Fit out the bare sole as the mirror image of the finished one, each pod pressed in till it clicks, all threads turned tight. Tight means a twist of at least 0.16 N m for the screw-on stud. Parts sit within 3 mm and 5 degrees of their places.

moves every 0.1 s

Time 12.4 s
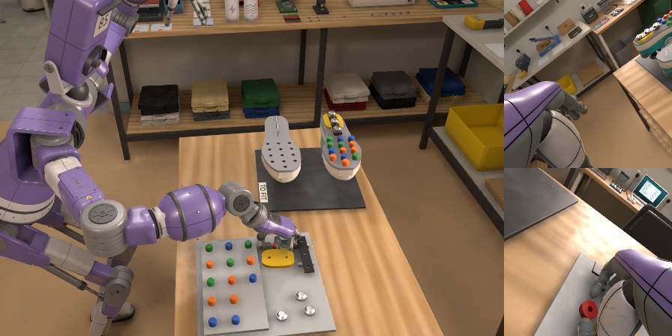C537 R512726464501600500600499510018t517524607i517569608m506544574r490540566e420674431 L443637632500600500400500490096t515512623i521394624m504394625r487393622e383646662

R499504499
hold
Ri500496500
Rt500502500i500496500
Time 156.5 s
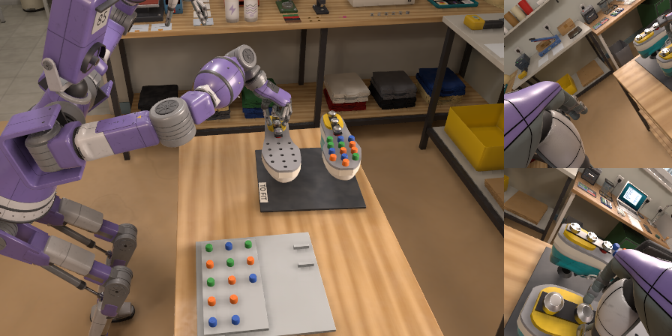C537 R515685554500600500598500481018t510524624i516568626m507545564r489542557e449649495 L443637631500600500400500490096t515512623i521394624m504394625r487393622e382644663

Rt504494501i499507500m499500506r501499505
Rm499500506r501499505
Rm500500505r500499504
Rr500499503
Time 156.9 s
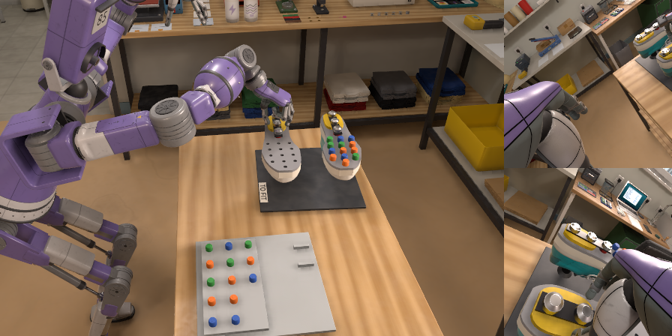C537 R515685554500600500598500481027t514518625i515576626m506544573r490541564e449649495 L443637631500600500400500490096t515512623i521394624m504394625r487393622e382644663

R500499500500496500500t501501500
R500499501500491500500r500500501
R500499506500486500500
R499499512500483500500
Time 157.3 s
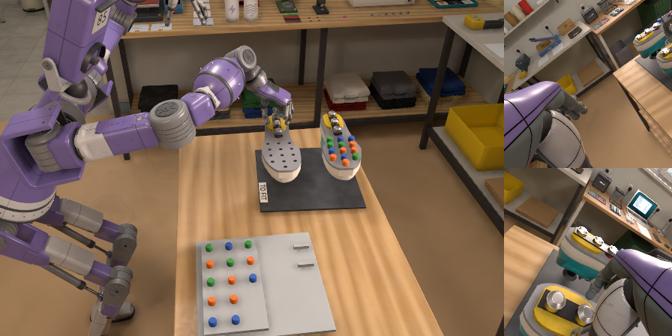C537 R515684555500600500600500494026t515518625i515575626m507544574r490540566e449649493 L443637631500600500400500490096t515512623i521394624m504394625r487393622e382644663

R499500517500481500500
R499501519500481501500
R498501517500481501500
R498501513500482500500
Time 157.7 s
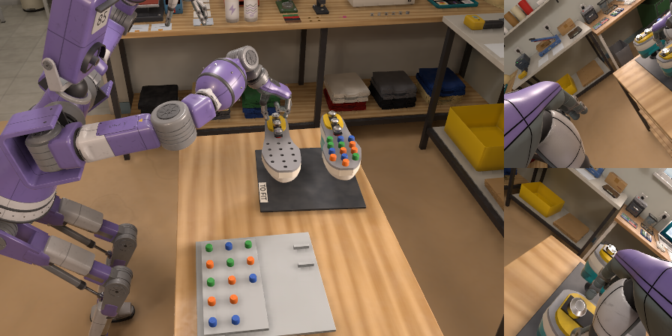C537 R515685562499600500597501523026t515518625i515575626m507544574r490541566e450651495 L443637632500600500400500490096t515512623i521394624m504394625r487393622e382644663

R500501507500488499500
hold
hold
hold
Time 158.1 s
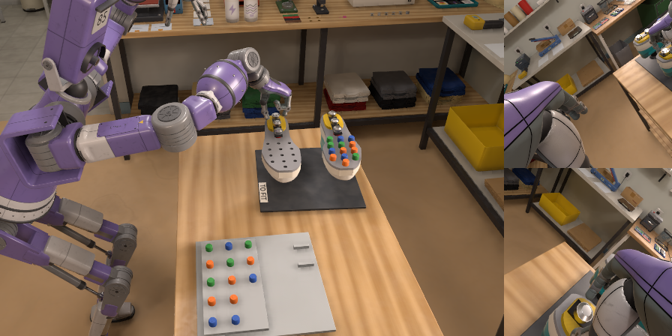C537 R515685564500600500594500533026t515518625i515575626m507544574r490541566e450652495 L443637632500600500400500490096t515512623i521394624m504394625r487393622e382644663

R500500500501494501500t500505500i500495500e500498496
R500500500501489501500
R500500499500493500500t500505500i500494500
Rt500505500i500494500
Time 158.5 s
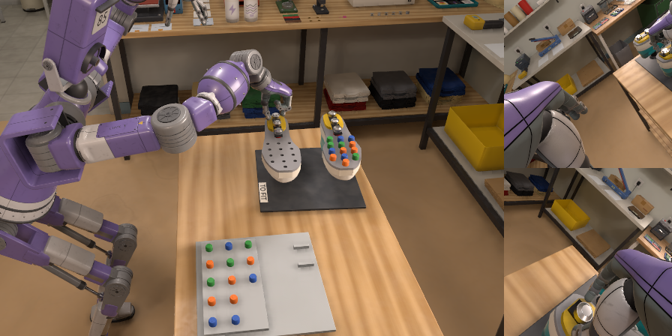C537 R515685564500600500590500543019t515523625i515570626m507544574r490541566e450652494 L443637631500600500400500490096t515512623i521394624m504394625r487393622e382645662

Rt500505500i500494500
Rt500505500i500494500
Rt500505500i500494500
Rt500505500i500499500
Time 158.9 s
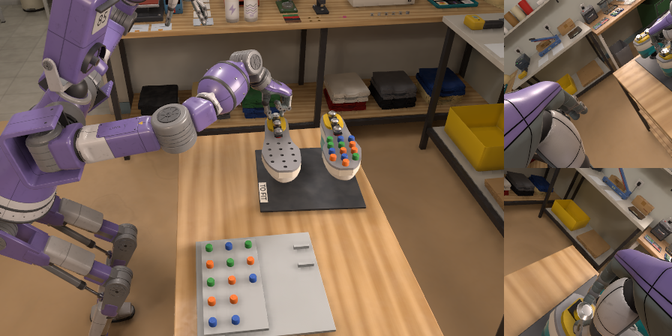C537 R515685564500600500590500543011t515528625i515565626m507544574r490541566e450652494 L443637632500600500400500490096t515512623i521394624m504394625r487393622e382645662

Rt500501499i500496499
Rt501514495i502483494m500500499r500500499
Rt503528489i505470487m500500497r500500497
Rt504536484i508462481
Rm500500497r500500497
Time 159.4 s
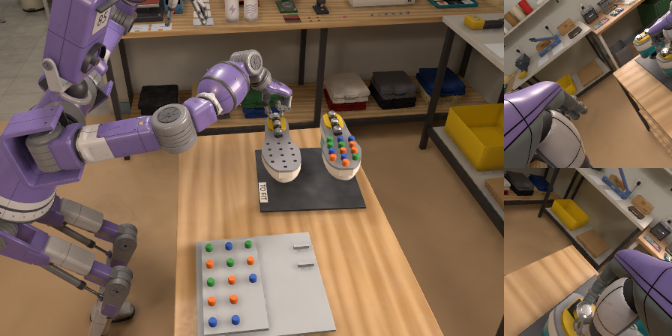C537 R515685564500600500591500542008t516531624i515563625m507544571r490541563e450652493 L443637631500600500400500490096t515512623i521394624m504394625r487393622e382645662

Rm500500497r500500497
Ri507464482m500500497
Rm500500497r500500497
hold
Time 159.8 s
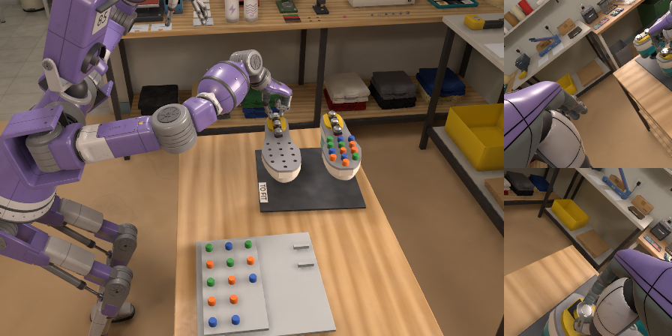C537 R515685564500600500591500542008t516531624i515563625m507544567r490541559e450652494 L443637631500600500400500490096t515512623i521394624m504394625r487393622e382645662

R500500500500505500500i507464481m500500497r500501497
R500500500500511500500
R499500500500514500500m500500497r500501498
R500500500500515500500
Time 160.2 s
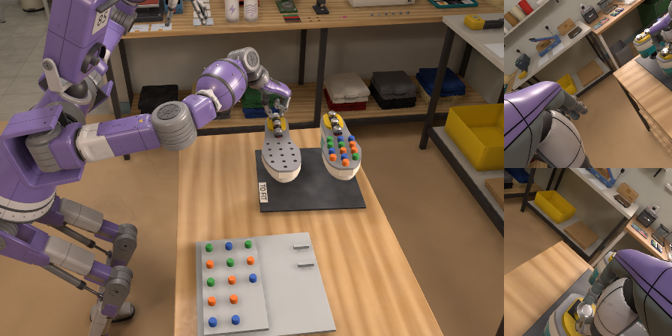C537 R515685564500600500596500527007t513531624i516563625m507544564r490542557e450652495 L443637632500600500400500490096t515512623i521394624m504394625r487393622e382645662

R500500500500514500500
R500500500500514500500t507535484m500501499r500501499
R500500499500515500500
R500500499499515500500
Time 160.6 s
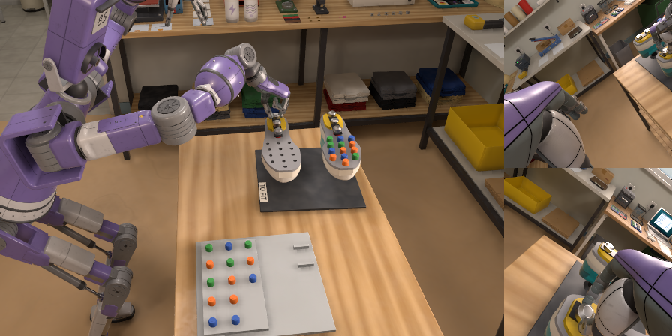C537 R515685565500600501600500505007t510532624i517562625m507545563r490543556e449650499 L443637632500600500400500490096t515512623i521394624m504394625r487393622e382645662

R500500499499514500500
R500500498500514500500t513535484i506465482
R500500498500515501500
R499500498499514501500
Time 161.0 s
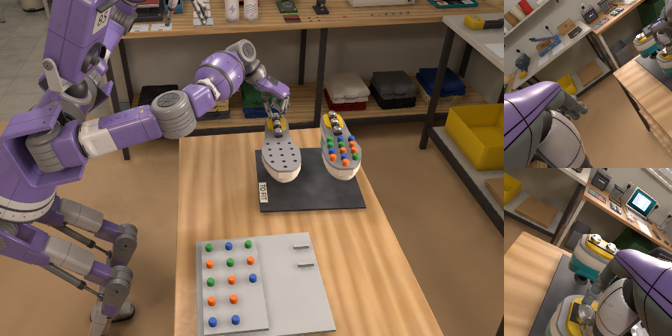C537 R515685565500600501599500484007t507532623i517561625m507545563r490543556e448650505 L443637632500600500400500490096t515512623i521394624m504394625r487393622e382645662

R499500498499511500500t516535483i506466482
R499499498500507500500
R499499497500506500500e498495504
R499500498499505500500t518535483
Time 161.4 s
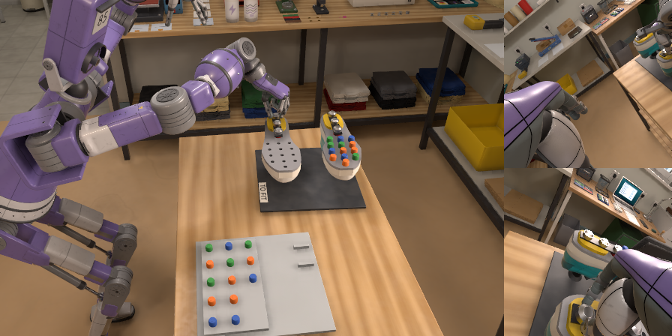C537 R515685565500600501596500474006t507532623i517561625m507545563r490543556e447649509 L443637632500600500400500490096t515512623i521394624m504394625r487393622e382644662

R499500498499505501500
R499499497500505501500t519535483
R499499498500506500500
R499500498500506500500
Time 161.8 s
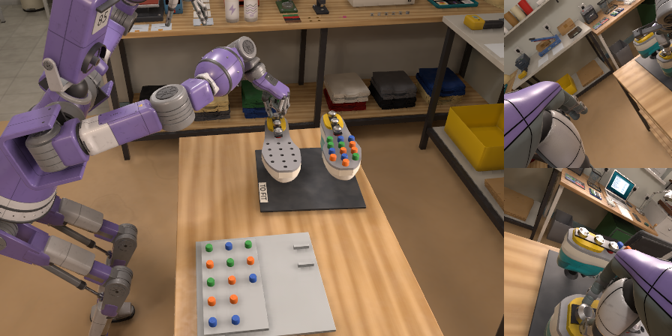C537 R515685565500600500594500467007t509531623i517561625m507545563r490543556e447648511 L443637632500600500400500490096t515512623i521394624m504394625r487393622e382645662

R499500498500505501500t519536482i506467483
R499500498499505501500
R499500499499506500500
R499500499500506500500
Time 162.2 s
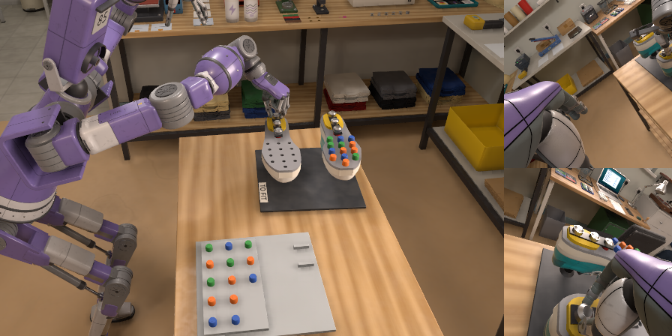C537 R515685564500600500592500460007t510531624i516562625m507545563r490543556e446648514 L443637632500600500400500490096t515512623i521394624m504394625r487393622e382644662

R500500500500498500500t519536482
hold
hold
Ri506468484
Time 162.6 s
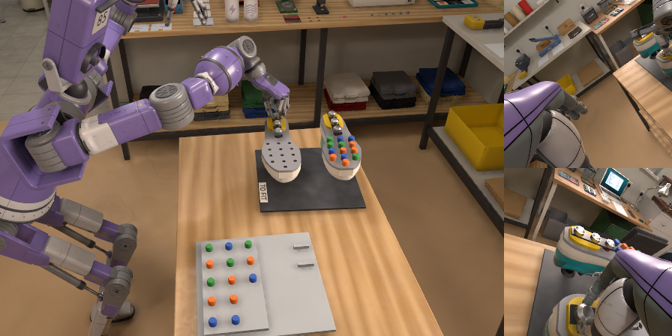C537 R515685564500600500593500463008t512530624i516561625m507545563r490543556e446648513 L443637631500600500400500490096t515512623i521394624m504394625r487393622e382644662

hold
Rt514527489i504476490
R500500500t504508498i500493498
Rt499500500i500501500
Rt500499500
Rt501499500i501501500
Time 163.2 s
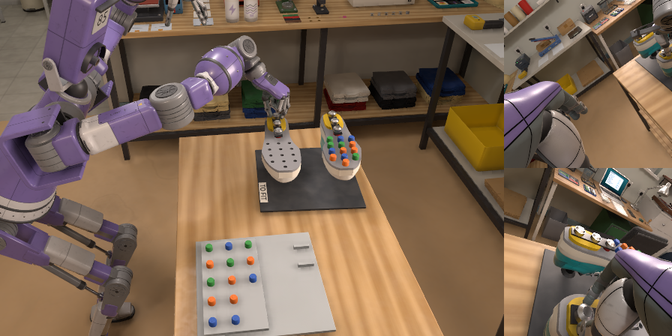C537 R515685564500600500593500463011t511528624i516564625m507545563r490543556e446648513 L443637632500600500400500490096t515512623i521394624m504394625r487393622e382645663

Rt501498500i500502500
Rt502494500i500506500m500499502r500499502
Rt502489500i499513500m500498506r500499505
Rt502491500i499509500m499498507r500497506
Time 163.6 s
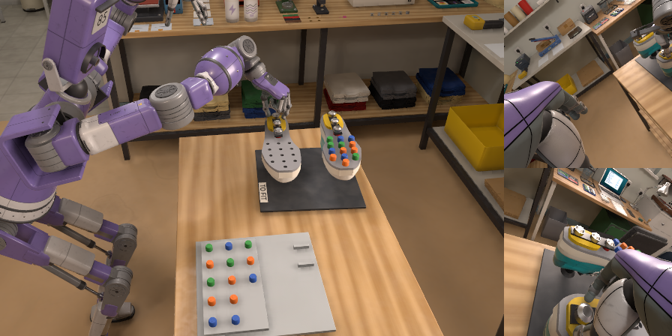C537 R515685564500600500593500463023t513520624i516573626m507544567r490542559e446648513 L443637632500600500400500490096t515512623i521394624m504394625r487393622e382645663

Rt502496500m499499507r500498506
Rm500500505r500499505
Rm500501504
R500499500500499500500r500500502
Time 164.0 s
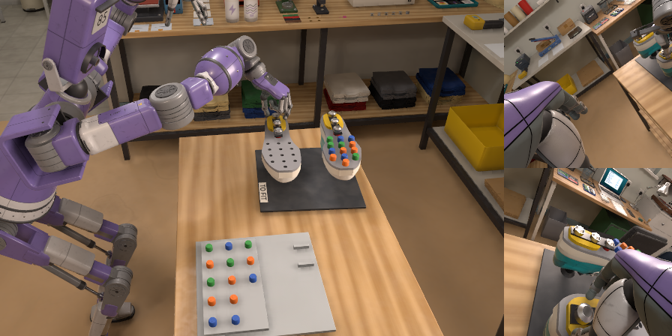C537 R515685564500600500593500463026t515518624i515575625m506544573r490540565e446648513 L443637632500600500400500490096t515512623i521394624m504394625r487393622e382645662

R500499500500495500500
R500499498500490500500
R500500491501486501500
R501500484501484501500
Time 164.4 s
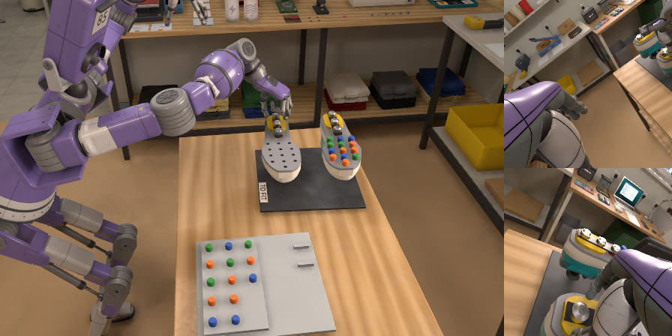C537 R515685562500600500598501479027t515518624i515575625m506544574r490540566e448649507 L443637632500600500400500490096t515512623i521394624m504394625r487393622e382645663

R501499480500484500500
R501499479500483500500
R501500479500483500500
R501500478500484500500e499501466
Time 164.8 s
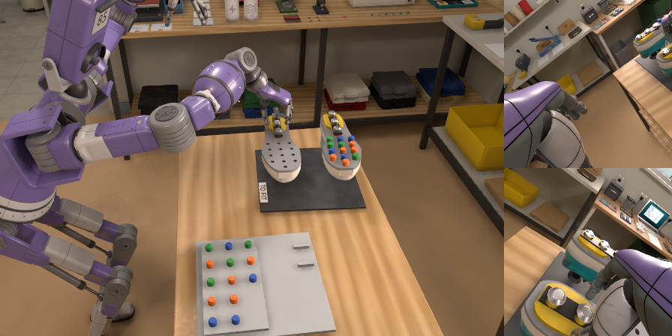C537 R515685553500600500600500504027t515518624i515575625m506544574r490540566e449650491 L443637632500600500400500490096t515512623i521394624m504394625r487393622e382645663

R501501478500484500500
R501500479500483500500
R501501482501484501500
R501501486501486501500
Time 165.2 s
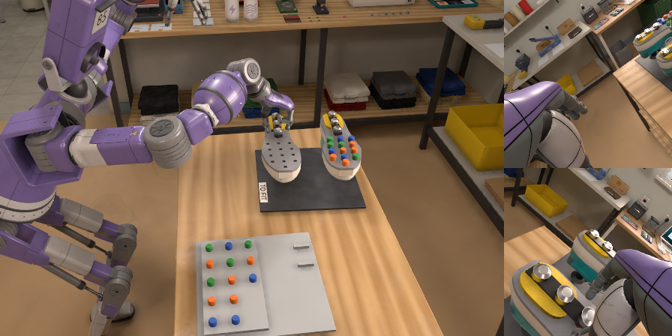C537 R515685544500600500596500529027t515518624i515575625m506544574r490540566e448652478 L443637631500600500400500490096t515512623i521394624m504394625r487393622e381644663

R501501492500491500500
R500500498
hold
hold
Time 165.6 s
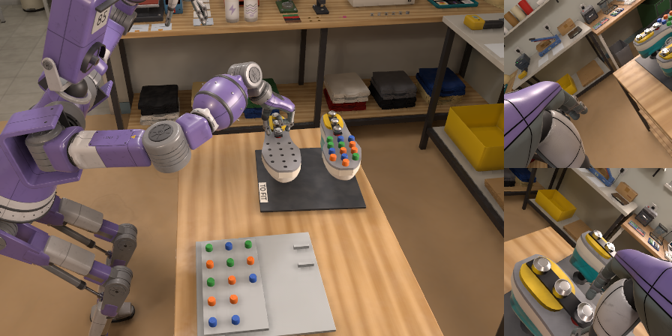C537 R515685543500600500594500534027t515518624i515575625m506544574r490540566e448653476 L443637632500600500400500490096t515512623i521394624m504394625r487393622e381644663

R500500500500502500500t500503500i500496500
R500500500500503500500t500505500i500495500
Ri500495500
Rt500504500i500495500
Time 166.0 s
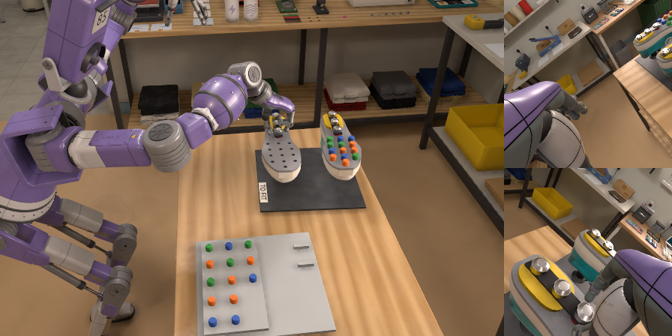C537 R515685543500600500595500531020t515522624i515571626m506544574r490540566e448653476 L443637632500600500400500490096t515512623i521394624m504394625r487393622e381644663

Rt500504500i500495500
Ri500494500
Rt500504500i500494500
Rt500504500i500494500
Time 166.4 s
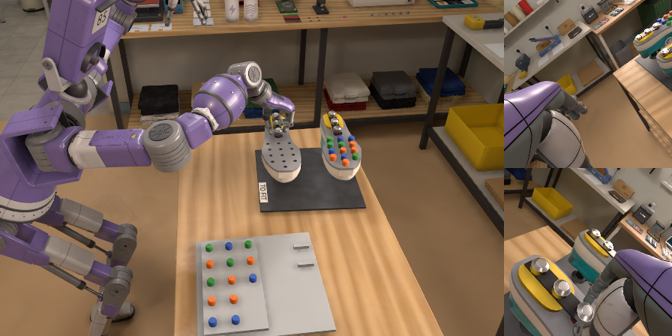C537 R516685543500600500595500531013t515527624i515565626m506544574r490540566e448653476 L443637632500600500400500490096t515512623i521394624m504394625r487393622e381644663

Rt500504500i500499499
Rt500501500i500500499
Rt501512497i502484495m500500499r500501499
Rt503526491i505470489m500500497r500500497
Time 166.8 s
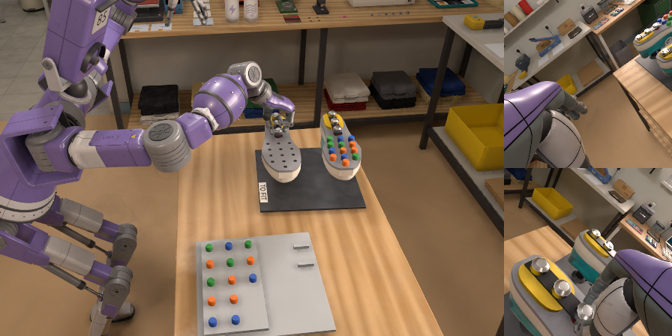C537 R516685543500600500595500531009t515529624i515564625m506544574r490540565e448653476 L443637632500600500400500490096t515512623i521394624m504394625r487393622e381644663

Rt504535484i507462481r500500497
Rt505535484m500500497r500500497
Ri507464481m500500497r500500497
Rt505528489i505470486m500500497
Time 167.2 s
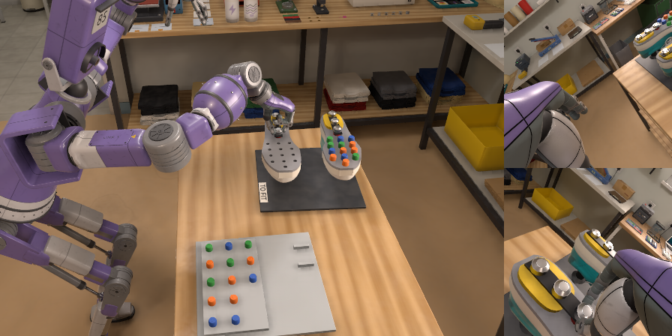C537 R516685543500600500595500531008t514530624i516562625m506544569r490540561e448653476 L443637632500600500400500490096t515512623i521394624m504394625r487393622e381644663

R500500500499502501500t505529488i505468485m500500497r500501497
R500500500499506501500t506533485i507465482m500500497
R500500500500511500500t506535484i507464481m500500497r500501497
R499500499500514500500t507535484m500500497
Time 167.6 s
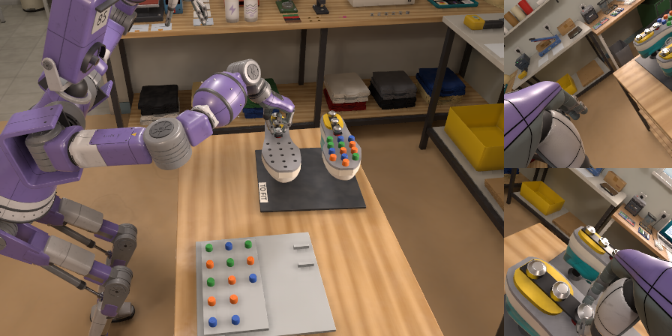C537 R516685543500600500598500520008t512530624i516562625m506544566r490541558e448652478 L443637632500600500400500490096t515512623i521394624m504394625r487393622e381644663

R500500499500514500500m500500497r500501498
R500500499500511500500
R499500499500507500500
R500500499500505500500t511535484m500501499r500501499
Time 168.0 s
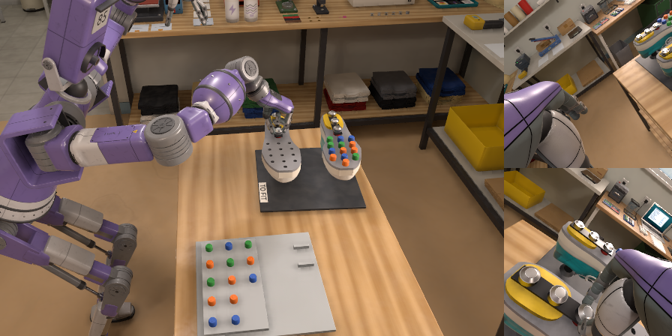C537 R516685543500600501600500507008t510530624i516562625m506544563r490542556e448652480 L443637632500600500400500490096t515512623i521394624m504394625r487393622e381644663

R500500499499505500500
R499500499499505500500
R500500499500505501500t512535484
R500500499500505501500
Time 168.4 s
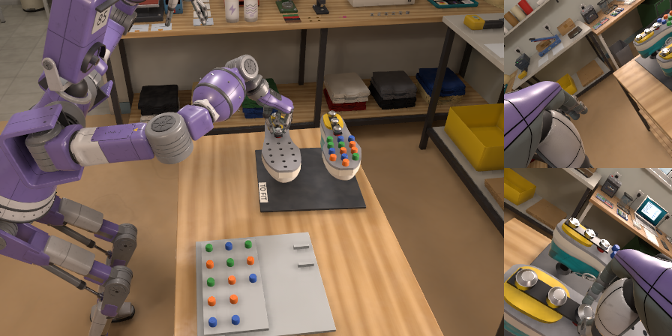C537 R516685543499600500600501500009t511530624i516562625m506545563r490543555e449651481 L443637632500600500400500490096t515512623i521394624m504394625r487393622e381644663

R499500499500505500500t513536483i506464482e499495502
R499500499500505500500
R500500500500505500500
R500500500500505500500
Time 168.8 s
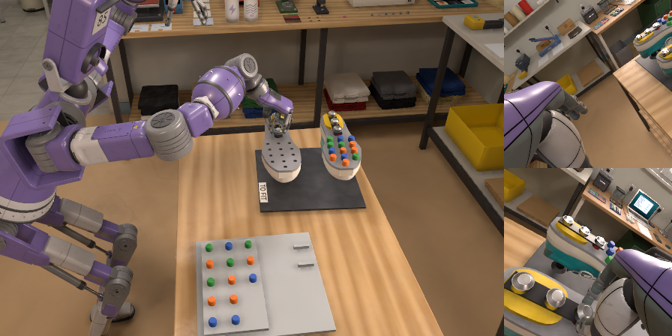C537 R516685543500600500600500493009t513530624i516562626m506545563r490543555e449650483 L443637631500600500400500490096t515512623i521394624m504394625r487393622e382645662

R500500500500506500500
R500500500500509501500
R500500500500513501500
R500500500499515500500
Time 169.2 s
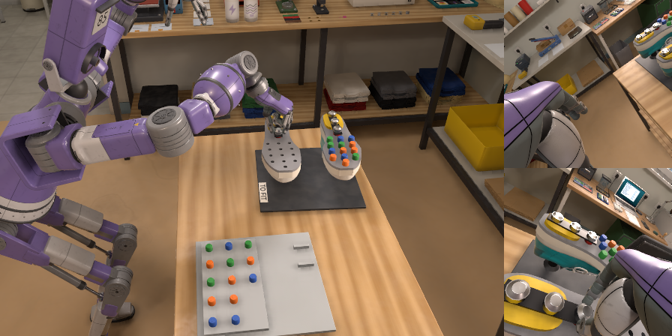C537 R516685543499600500598501478009t512530624i517562626m506545563r490543555e449649486 L443637632500600500400500490096t515512623i521394624m504394625r487393622e382645662

R499500500499514500500
R500500500500498500500t514536483i506464481
hold
hold
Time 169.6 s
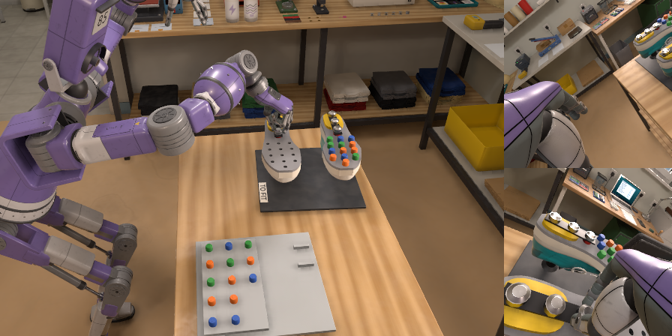C537 R516685543500600500597500478006t522532624i516562626m506545563r490543555e449649487 L443637632500600500400500490096t515512623i521394624m504394625r487393622e382645662

Rt502532485
hold
R500500500500500500500
hold
hold
Rt501532485
R500500500500500500500
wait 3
